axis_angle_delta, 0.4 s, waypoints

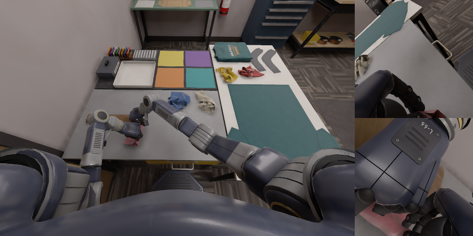R 449 237 854, 1 0 -100, 0 100 0, 0, tips 17 36 125, 26 51 126, 4 51 125, -10 43 56, -22 42 51. L 352 237 854, 0 0 -100, 0 100 0, 0, tips 14 -38 125, 24 -50 125, 8 -50 125, -10 -43 56, -22 -42 51. Base. Head 0 60. Camera 100 2 1530, 50 0 -87, 0 -100 0

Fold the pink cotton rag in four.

right position: 0.0 -2.1 -2.0; rotation: 0.39 0.91 -0.15 0.3; thumb: 0.1 2.6 -1.0; index: -0.5 -1.2 -0.5; middle: 0.1 -1.0 -0.5; ring: 0.0 0.0 0.0; little: 0.1 -0.1 0.1
left position: -0.1 -2.2 -2.1; rotation: -0.02 0.84 -0.54 0.3; thumb: 0.3 -2.6 -1.1; index: -0.3 1.0 -0.5; middle: -0.3 1.1 -0.6; ring: 0.0 0.0 0.0; little: 0.0 0.0 0.0
base: 0.0 0.1 0.0
head: 0.1 0.0
